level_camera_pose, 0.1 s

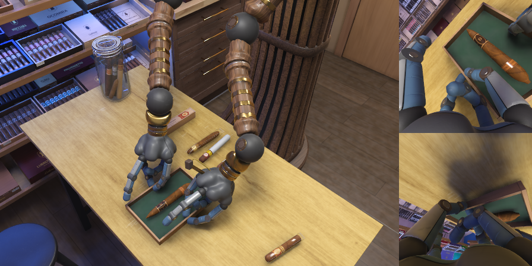R -151 927 686, -11 91 -40, 77 -17 -61, 1, tips 0 -8 177, -26 0 113, 0 13 180, -109 0 179. L -31 928 569, -60 73 -31, -61 -17 78, 2, tips 0 9 178, 110 0 179, 0 -13 180, 26 0 113. Camera 1703, 0 71 70, 100 0 0
R462732421489591460577483439001t500500500i500500500m500500500r500500500 L492732392440573469439483578002t500500500i500500500m500500500r500500500

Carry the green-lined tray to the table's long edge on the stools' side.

R463731421489591460577482439000t500507496m500487493 L492732393439573469440483578000t500495498m500512493r500500501
